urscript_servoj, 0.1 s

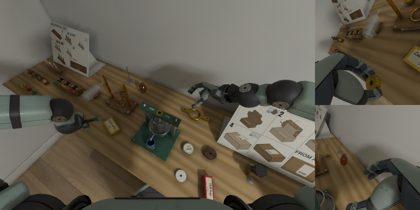R joints 137 64 45 130 29 7 -14, 462 -149 274, 0 62 -78, 100 0 0, 60, tips 13 3 105, 20 75 106, 6 75 106, -8 34 55. L joints 129 53 34 133 69 33 19, 406 330 140, -2 0 -100, -81 -59 2, 23, tips 12 -21 104, 20 -56 105, 5 -57 105, -8 -36 47. Torso joints 820. Base. Head 0 54. Camera 121 -7 694, 59 0 -81, 0 -100 0
servoj([2.3845, 1.1125, 0.7803, 2.2626, 0.5095, 0.1169, -0.2523]) # right
rq_move(66) # right
set_thumb([0.013, 0.003, 0.105]) # right
set_index([0.020, 0.075, 0.106]) # right
set_middle([0.006, 0.075, 0.106]) # right
set_ring([-0.008, 0.034, 0.055]) # right
servoj([2.2497, 0.9217, 0.5866, 2.3266, 1.2114, 0.5755, 0.3300]) # left
rq_move(182) # left
set_thumb([0.012, -0.021, 0.104]) # left
set_index([0.020, -0.056, 0.105]) # left
set_middle([0.005, -0.057, 0.105]) # left
set_ring([-0.008, -0.036, 0.047]) # left
set_torso([0.820])
set_base([0.000, 0.000, 0.0000])
set_head([0.0000, 0.9428])

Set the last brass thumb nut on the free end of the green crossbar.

servoj([2.3851, 1.1070, 0.7811, 2.2637, 0.5124, 0.1208, -0.2499]) # right
rq_move(65) # right
set_middle([0.005, 0.075, 0.106]) # right
set_ring([-0.008, 0.034, 0.056]) # right
servoj([2.2507, 0.9273, 0.5853, 2.3241, 1.2088, 0.5752, 0.3222]) # left
rq_move(229) # left
set_thumb([0.013, -0.031, 0.102]) # left
set_index([0.019, -0.050, 0.104]) # left
set_middle([0.005, -0.051, 0.103]) # left
set_ring([-0.008, -0.035, 0.047]) # left
set_base([0.026, 0.030, 0.0001])
set_head([0.0014, 0.9396])
